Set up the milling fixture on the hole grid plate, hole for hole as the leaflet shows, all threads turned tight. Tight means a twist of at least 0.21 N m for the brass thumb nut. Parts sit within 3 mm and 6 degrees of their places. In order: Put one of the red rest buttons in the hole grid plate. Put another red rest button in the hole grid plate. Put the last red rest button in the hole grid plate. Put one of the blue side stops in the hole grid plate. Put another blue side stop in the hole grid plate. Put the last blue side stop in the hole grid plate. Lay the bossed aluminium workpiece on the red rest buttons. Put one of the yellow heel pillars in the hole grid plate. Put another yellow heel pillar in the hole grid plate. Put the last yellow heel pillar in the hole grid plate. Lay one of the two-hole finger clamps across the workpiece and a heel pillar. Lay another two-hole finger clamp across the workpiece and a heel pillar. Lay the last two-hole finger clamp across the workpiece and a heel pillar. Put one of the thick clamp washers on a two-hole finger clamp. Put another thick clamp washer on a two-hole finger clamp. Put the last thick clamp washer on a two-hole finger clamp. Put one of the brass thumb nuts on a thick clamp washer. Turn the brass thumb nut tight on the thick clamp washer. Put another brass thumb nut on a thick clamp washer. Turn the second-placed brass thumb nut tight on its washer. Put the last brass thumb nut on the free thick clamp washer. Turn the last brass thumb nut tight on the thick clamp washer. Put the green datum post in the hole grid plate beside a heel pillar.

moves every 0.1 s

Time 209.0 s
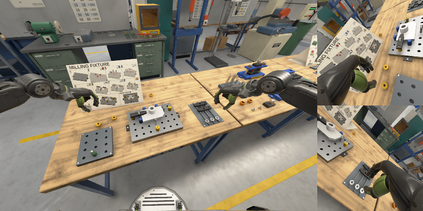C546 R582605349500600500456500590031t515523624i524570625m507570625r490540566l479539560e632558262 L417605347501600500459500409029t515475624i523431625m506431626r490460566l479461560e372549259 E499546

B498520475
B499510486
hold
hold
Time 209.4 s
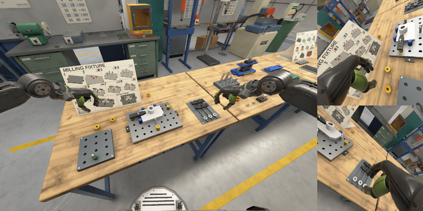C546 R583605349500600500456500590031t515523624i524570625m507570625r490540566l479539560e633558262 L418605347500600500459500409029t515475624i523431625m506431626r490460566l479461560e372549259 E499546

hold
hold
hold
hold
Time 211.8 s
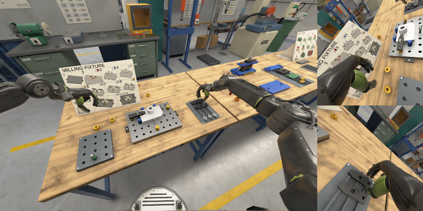C546 R576634393500600500459500591031t515523624i524570625m507570625r490540566l479539560e603572299 L417605347500600500459500409029t515475624i523431625m506431626r490460566l479461560e371549257 E499546

hold
hold
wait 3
R499505499500503500500
R497510500501505500500
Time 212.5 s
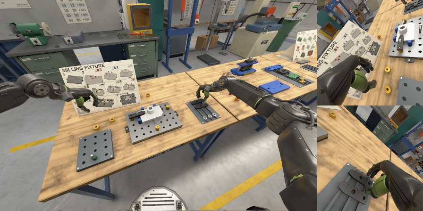C546 R576636393500600500462500592031t515523624i524570625m507570625r490541566l479539560e603572299 L417605347500600500459500409029t515475624i523431625m506431626r490460566l479461560e371549258 E499546

R497512499
R500510499500501500500
R501507499
R500504499
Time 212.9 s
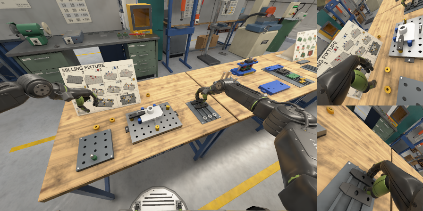C546 R575640393500600500463500593031t515524624i524570625m507570625r490541566l479539560e602574299 L417605347500600500459500409029t515475624i523431625m506431626r490460566l479461560e371549257 E499546

hold
hold
hold
hold
R501500498
hold
Rm500500501
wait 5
Rt500505500i500496500m500494500
hold
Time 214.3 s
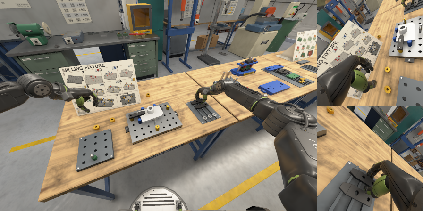C546 R575640393500600501463500593030t515525624i524569625m506569626r490541566l479539560e602574299 L417605347500600500459500409029t515475624i523431625m506431626r490460566l479461560e371549258 E499546

R501501498t500505500i500496500
Rt500502500i500496500m500500499
Rt500504499i499499500m500497499
Rt501514496i499494498m499493497r500500498l500500498
Rt502522492i498490496m499488496r500500497
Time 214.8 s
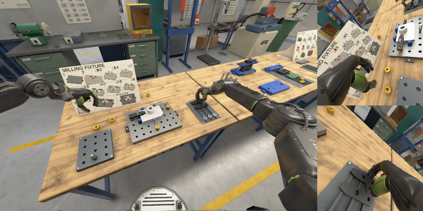C546 R576640393500600500463500593022t515529624i524566625m506566625r490540565l479539559e602574299 L417605347500600500459500409029t515475624i523431625m506431626r490460566l479461560e371549258 E499546

Rt503525491i498488496m499487495l501500497
R501497499r500500497l501501497
R501492499t502523492m500488496r500500497
R497482498l501500497
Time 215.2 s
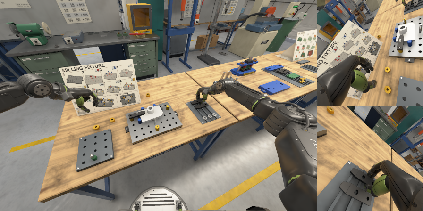C546 R576639393500600500463500593020t515530624i523565625m506565625r490540561l479540556e602574299 L417605347500600500459500409029t515475624i523431625m506431626r490460566l479461560e371549257 E499546

R489472495r500500497l500500498
R479468491e507482498
R467470487r500501497l500500498e504482500
R458474484e501484501
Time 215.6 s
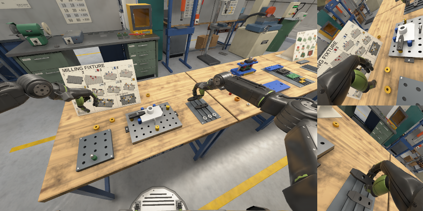C546 R564627389500600500463500593020t515530624i523565625m507565625r490541558l479539553e605567298 L417605347500600500459500409029t515475624i523431625m506431626r490460566l479461560e371549257 E499546

R454479482e497487504
R452481482r500501498l500501499
R450482481
R449484480500501500500
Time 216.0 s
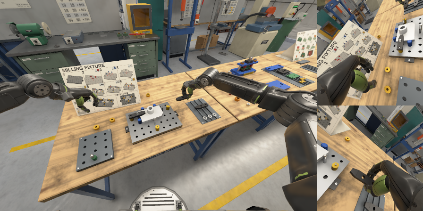C546 R542619381500600500463500593020t515530624i523565625m507565625r490542556l479540552e603562300 L417605347500600500459500409029t515475624i523431625m506431626r490460566l479461560e371549257 E499546

R450485480r499501499l500501499
R451486481e480492513
R452489482e478493513
R457497483e476499513
